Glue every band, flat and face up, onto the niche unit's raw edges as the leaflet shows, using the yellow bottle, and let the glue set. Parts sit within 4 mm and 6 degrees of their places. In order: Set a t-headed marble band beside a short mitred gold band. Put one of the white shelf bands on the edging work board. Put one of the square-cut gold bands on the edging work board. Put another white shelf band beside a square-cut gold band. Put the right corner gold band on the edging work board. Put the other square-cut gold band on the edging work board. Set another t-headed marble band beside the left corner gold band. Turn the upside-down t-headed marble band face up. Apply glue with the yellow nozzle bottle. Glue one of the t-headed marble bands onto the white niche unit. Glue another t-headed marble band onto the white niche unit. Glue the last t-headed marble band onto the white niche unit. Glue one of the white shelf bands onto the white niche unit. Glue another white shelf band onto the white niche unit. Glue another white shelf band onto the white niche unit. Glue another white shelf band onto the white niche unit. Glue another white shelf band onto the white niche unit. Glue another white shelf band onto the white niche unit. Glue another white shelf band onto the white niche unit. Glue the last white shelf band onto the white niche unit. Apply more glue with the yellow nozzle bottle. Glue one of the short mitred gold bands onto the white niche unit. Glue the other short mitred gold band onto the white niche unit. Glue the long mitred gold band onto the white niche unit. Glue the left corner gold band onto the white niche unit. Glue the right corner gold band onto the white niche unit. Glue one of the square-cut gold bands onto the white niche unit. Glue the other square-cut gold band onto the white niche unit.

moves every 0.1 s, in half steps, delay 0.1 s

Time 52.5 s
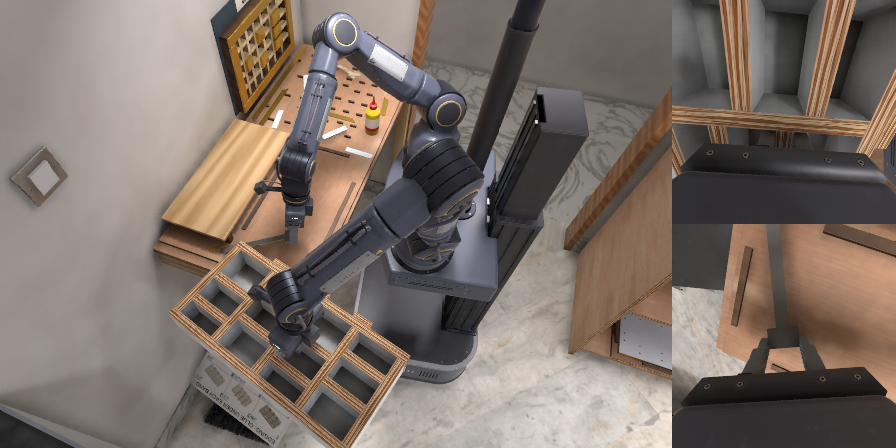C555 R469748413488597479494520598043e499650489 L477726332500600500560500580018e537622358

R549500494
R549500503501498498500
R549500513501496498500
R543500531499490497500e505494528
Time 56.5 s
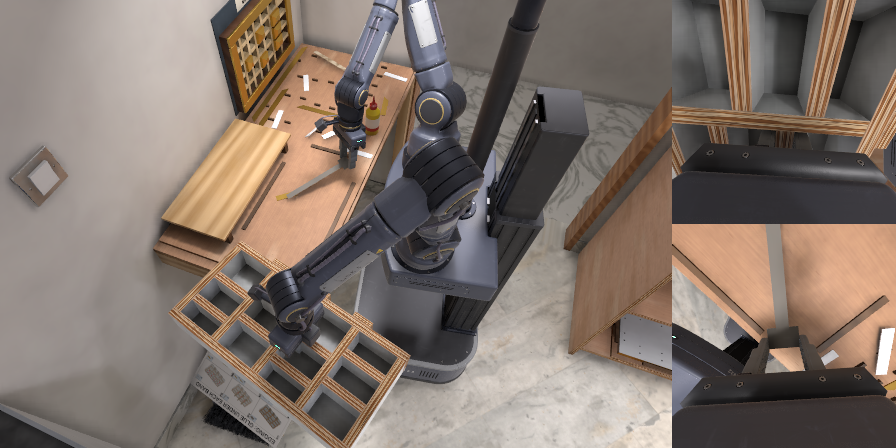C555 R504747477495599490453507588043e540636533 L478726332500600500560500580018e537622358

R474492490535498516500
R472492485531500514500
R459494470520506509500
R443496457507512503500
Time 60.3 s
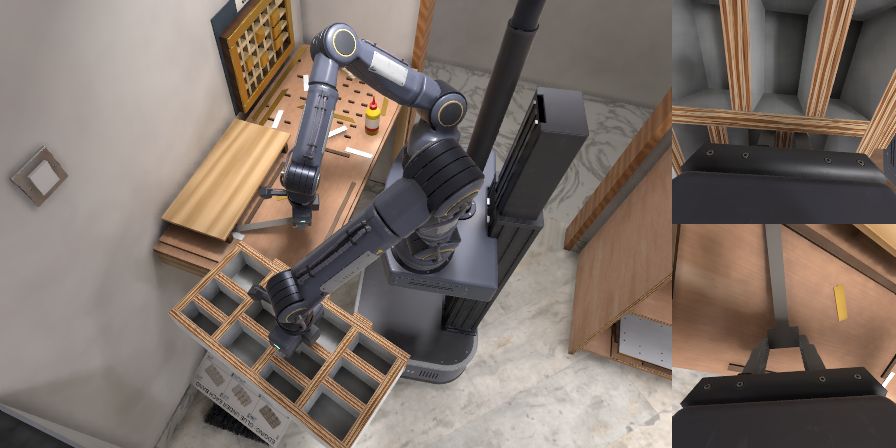C555 R472749428490598520492479598043e498653481 L477726332500600500560500580018e537622358

R547498488e501498492
R547500488e501500492
R544500491e502498490
R541500497499496497500e504494495
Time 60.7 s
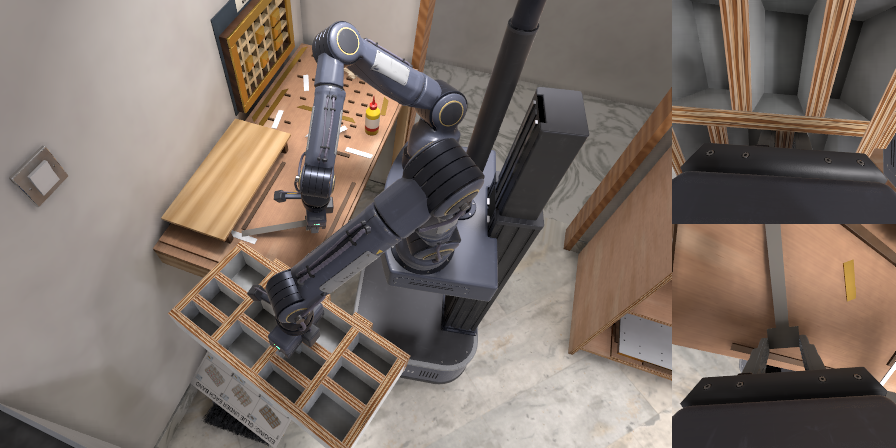C555 R482749425491598520491479597043e499651479 L477726332500600500560500580018e537622358

R530500516499484497500e503492512
R518502537501474498500e503492532
R512502547501470498500
R511500549501468498500
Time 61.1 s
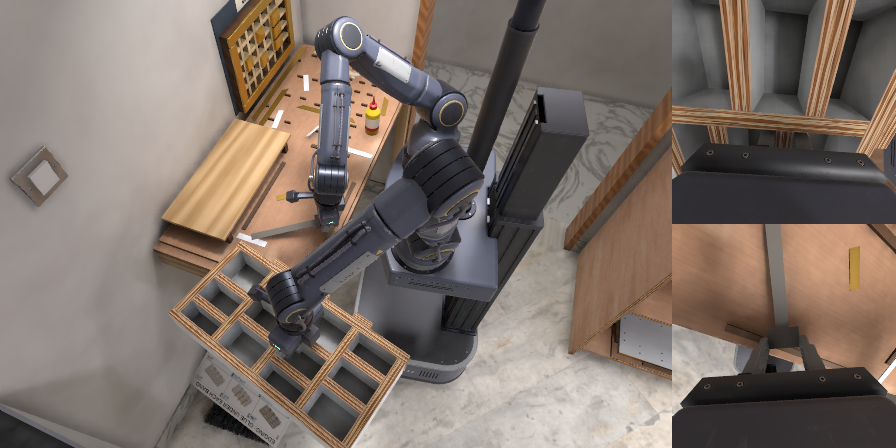C555 R487749427489598519482480596043e500649482 L477726332500600500560500580018e537622358

R509500544501470498500
R507500543501472498500
R509502548501476498500
R510502555501480498500
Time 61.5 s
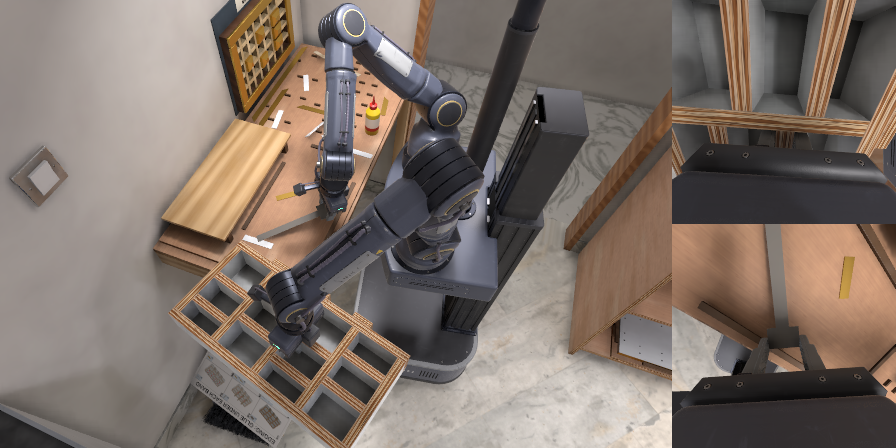C555 R489750436485598516461480590043e503646490 L477726332500600500560500580018e537622358

R511502564501482498500e515492555
R512502567501484498500e518492557
R517502560501488498500e521492547
R522500549e520490533
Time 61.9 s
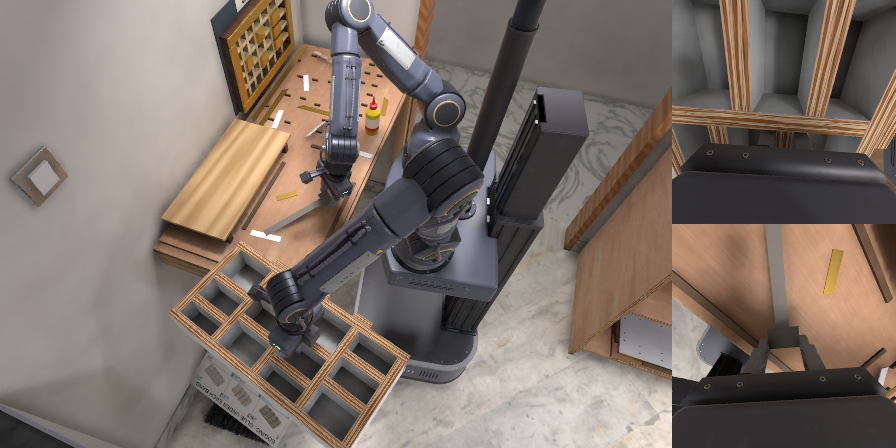C555 R491750449483598513449480583043e507643502 L477726332500600500560500580018e537622358

R526500545e519490526
R526500545501498498500e521490527
R520502553503492499500e526490536
R513502559503488499500
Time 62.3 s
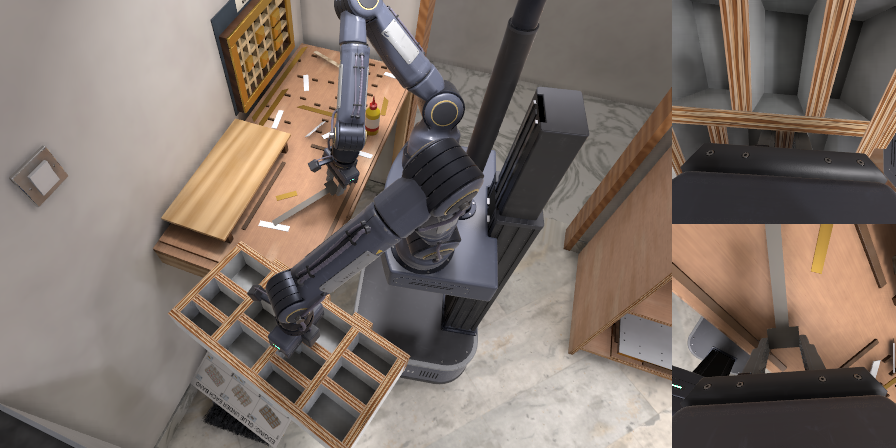C555 R496750460482598512445480581043e514640511 L477726332500600500560500580018e537622358

R516502551501492498500
R519500540
R514494522
R506490507
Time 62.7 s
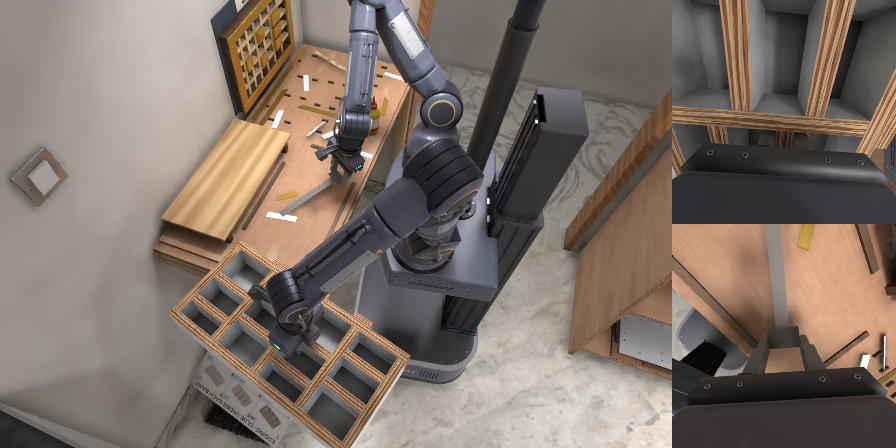C555 R498751469482598512442480579043e520638517 L478726332500600500560500580018e537622358

R502486501
R502484501
hold
hold
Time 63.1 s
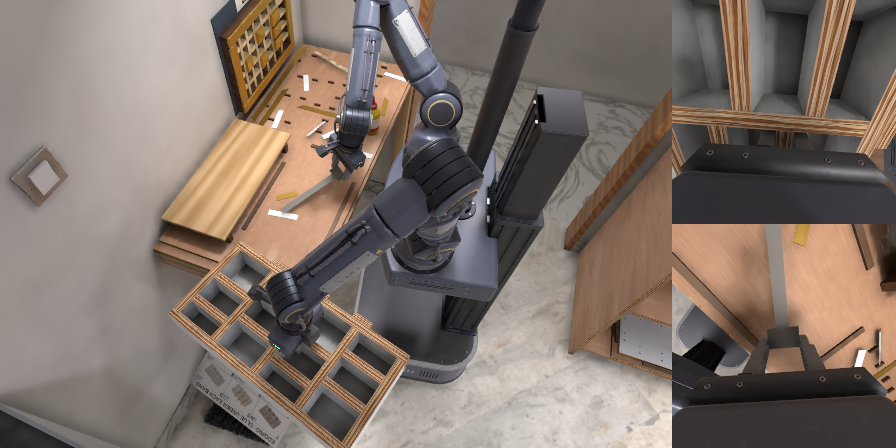C555 R499748469483598512441480578043e522636517 L477726332500600500560500580018e537622358

R502498501
hold
R500496500
R484492493503510497500
R464486482505522494500
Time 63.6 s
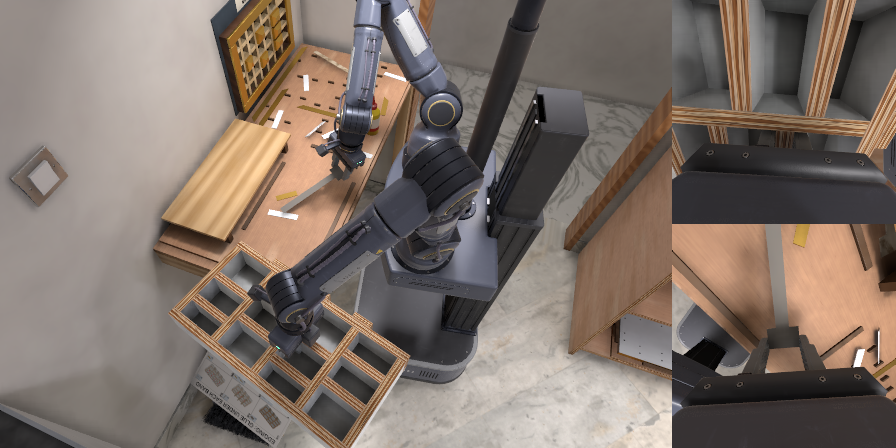C555 R498747469483598513442480579043e521636517 L478726332500600500560500580018e537622358

R452486470503530493500
R445490462502534495500
R441496456501536498500
R436500451499536502500e447534456
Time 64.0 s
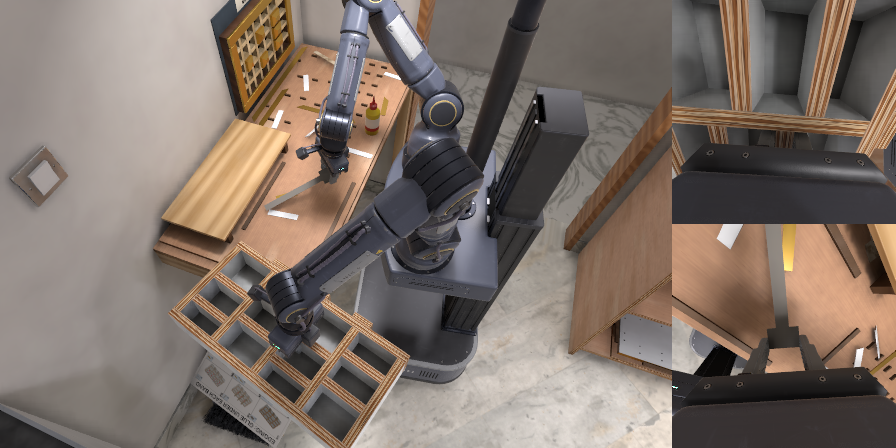C555 R489745463491598518457480588043e514640512 L477726332500600500560500580018e537622358

R430504455500532504500
R425508462499530506500
R422512469498524510500
R419512476498520510500
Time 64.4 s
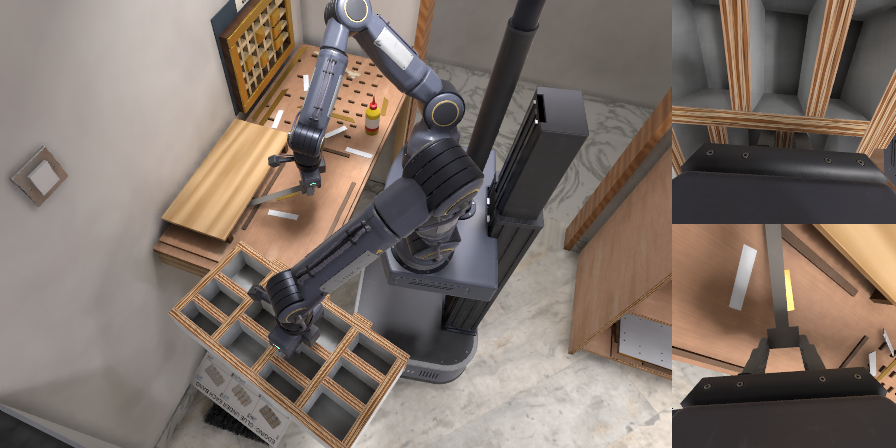C555 R472747453494598520482479596043e502648501 L477726332500600500560500580018e537622358

R417512484498514510500
R421510491499510508500e471536481
R433506498499506506500e475534487
R446504504500502504500
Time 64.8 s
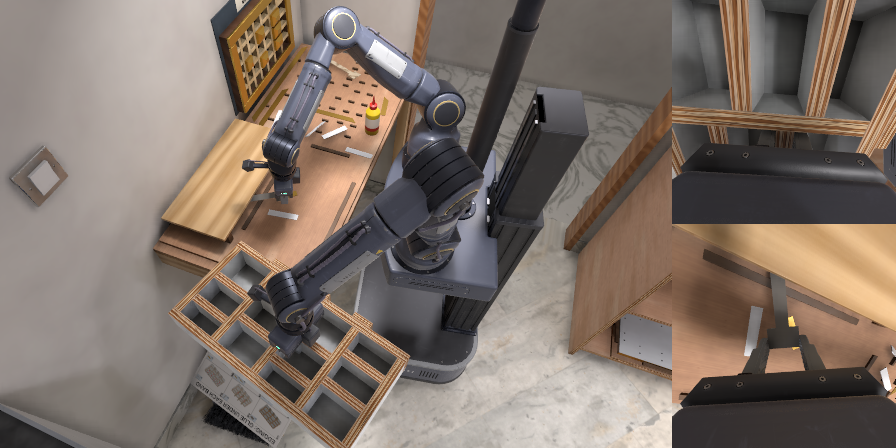C555 R454749449490598520493479598043e496655496 L477726332500600500560500580018e537622358

R472508505
R492512503
R502514501
R503510499
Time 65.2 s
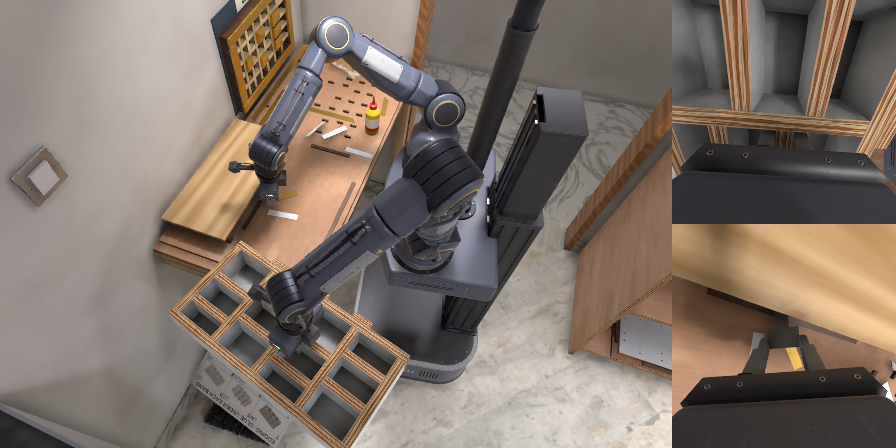C555 R449752450489597520494479598043e495657495 L477726332500600500560500580018e537622358

R507506485498502499500
R510504467499504497500
R522500446500512496500
R531498435500520496500
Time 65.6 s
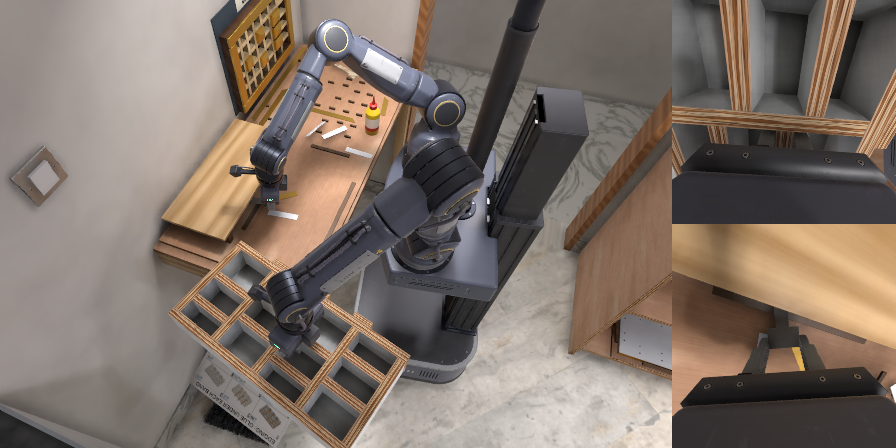C555 R449753446488597520495479598043e494658492 L477726332500600500560500580018e537622358

R533496436500516496500
R526496442500512496500
R518496440497516497500e492522455
R513498433499522497500e492528446
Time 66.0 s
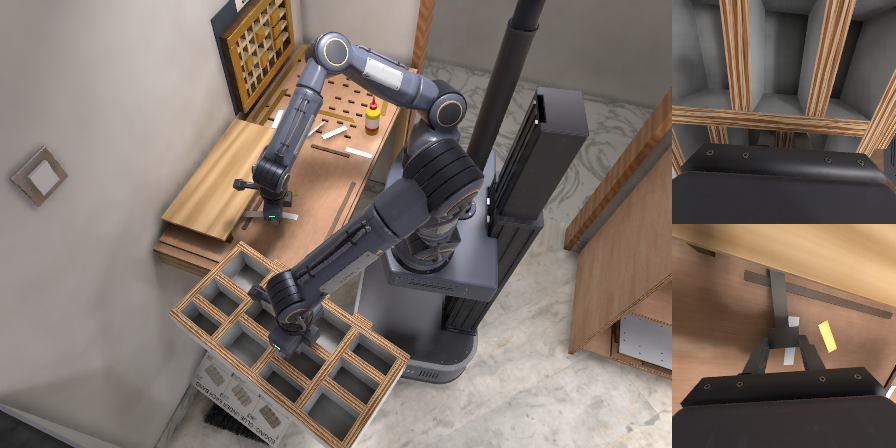C555 R455752433493597522507479598043e493659482 L478726332500600500560500580018e537622358

R505498430499528497500
R504498427499528497500
R509498445497520497500
R519498467
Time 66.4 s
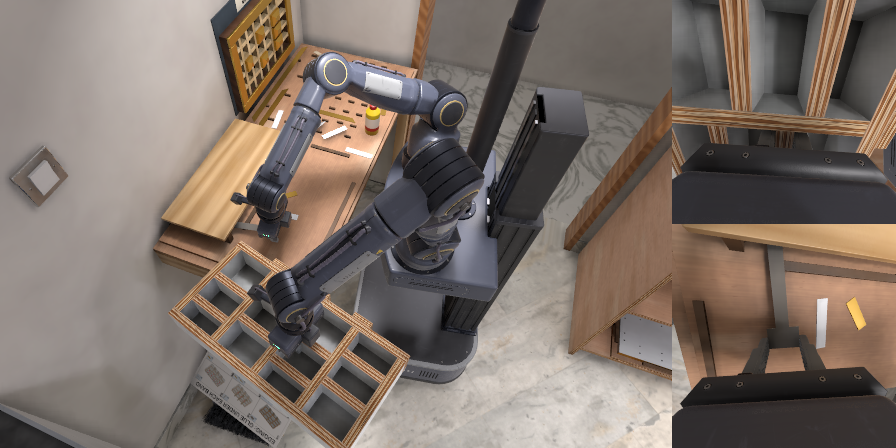C555 R456752418498597522525479595043e493664469 L477726332500600500560500580018e537622358

R536496499498492495500
R549492522498478495500
R554492531497474492500
R550492529499478493500
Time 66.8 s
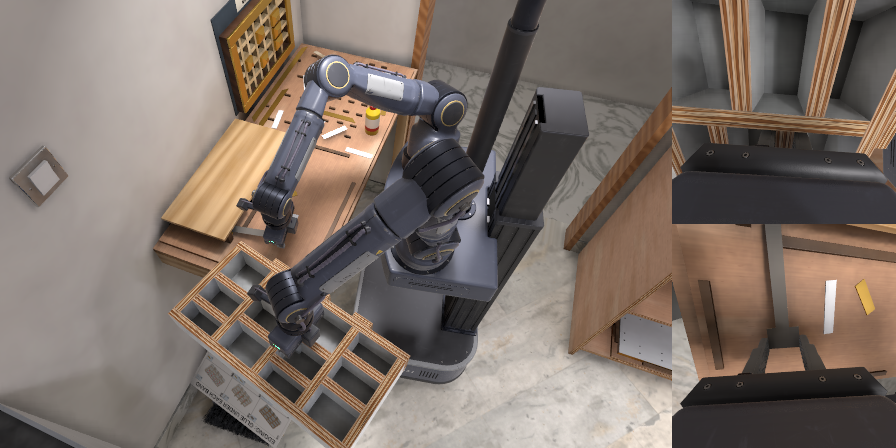C555 R462752416499598521521479596043e494662469 L477726332500600500560500580018e537622358

R549492529499480493500e502484534
R548492526499480493500e503486532
R547494521501482494500e505488524
R549498513500486496500
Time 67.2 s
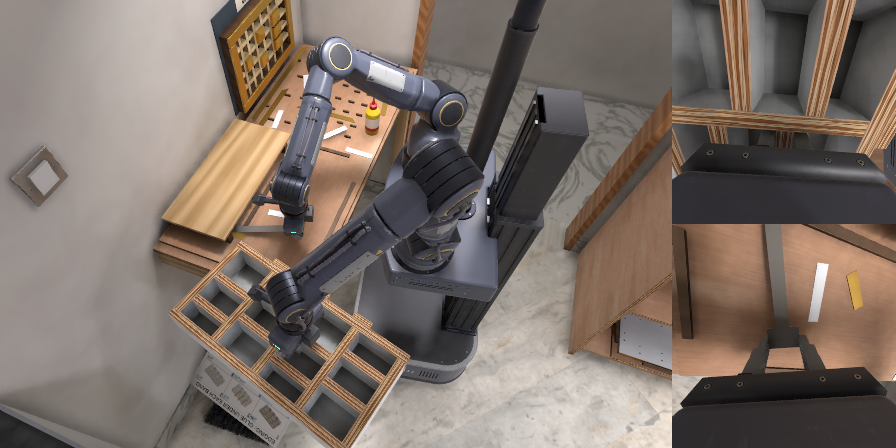C555 R473750422499598520503480598043e496656477 L477726332500600500560500580018e537622358

R546500510499488497500
R545500507499490497500
R546500505502490496500
R542500504502490496500
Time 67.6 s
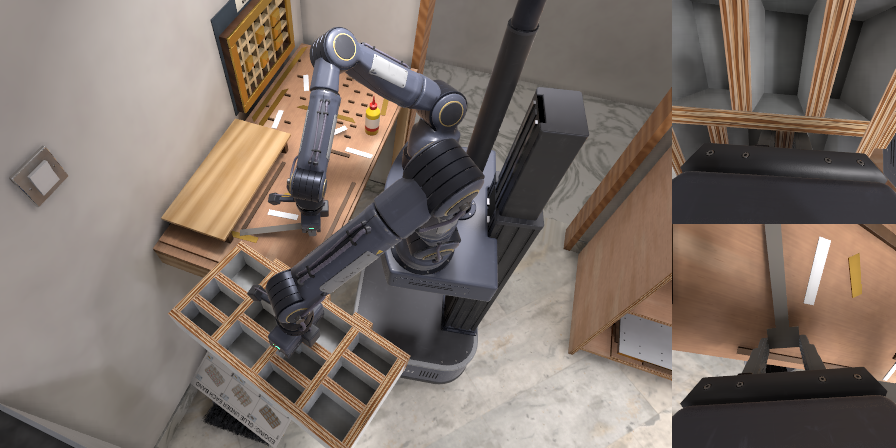C555 R481750423498598520496480598043e497653478 L477726332500600500560500580018e537622358

R533500515501484498500
R522500530499478497500
R512500541499474497500
R507500547501470498500e501496542
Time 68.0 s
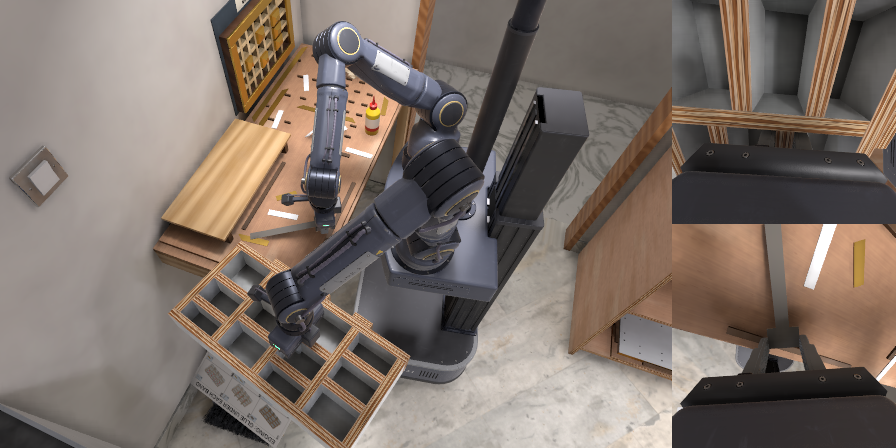C555 R487750426496598520484480597043e499651480 L477726332500600500560500580018e537622358

R505500548501470498500
R505502548501470498500
R507502547501470498500
R509500548501470498500
